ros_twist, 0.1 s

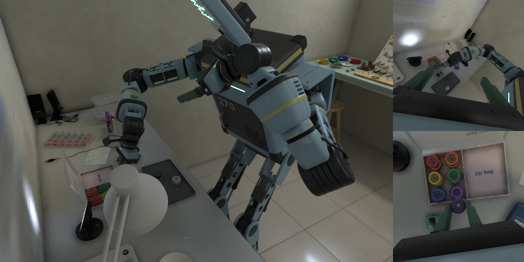R 543 -183 60, 32 -3 -95, -7 -100 1, 33. L 400 93 480, 26 -81 -52, -86 -44 25, 110. Base. Camera 845 686 763, -53 -68 -50, -79 61 1

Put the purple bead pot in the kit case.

right_twist: {linear: {x: 0.108, y: -0.008, z: -0.022}, angular: {x: 0.00, y: 0.00, z: 0.00}}
right_gripper: {position: 0.029}
left_twist: {linear: {x: 0.000, y: 0.000, z: 0.000}, angular: {x: 0.00, y: 0.00, z: 0.00}}
left_gripper: {position: 0.110}
cmd_vel: {linear: {x: 0.000, y: 0.000}, angular: {z: 0.00}}
